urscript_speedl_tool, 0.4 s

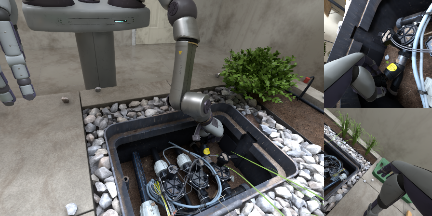R -208 151 246, 0 100 0, 50 0 -86, 106, tips 16 -12 136, 28 115 137, 6 116 138, -18 116 134. L 241 544 489, -10 93 34, -99 -10 -1, 37, tips 16 -22 136, 25 -75 138, 5 -75 138, -11 -28 70. Camera 967, 7 63 77, 99 -11 0

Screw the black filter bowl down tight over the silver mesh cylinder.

speedl(in_tool([0.000, 0.000, 0.000, 0.00, 0.00, 0.00]), a=5) # right
rq_move(0) # right
set_thumb([0.000, 0.000, 0.000]) # right
set_index([0.000, 0.000, 0.000]) # right
set_middle([0.000, 0.000, 0.000]) # right
set_ring([0.000, 0.000, 0.000]) # right
speedl(in_tool([0.004, 0.000, 0.006, -0.09, 0.02, -0.06]), a=5) # left
rq_move(203) # left
set_thumb([0.000, 0.000, 0.000]) # left
set_index([0.000, 0.000, 0.000]) # left
set_middle([0.000, 0.000, 0.000]) # left
set_ring([0.000, 0.000, 0.000]) # left
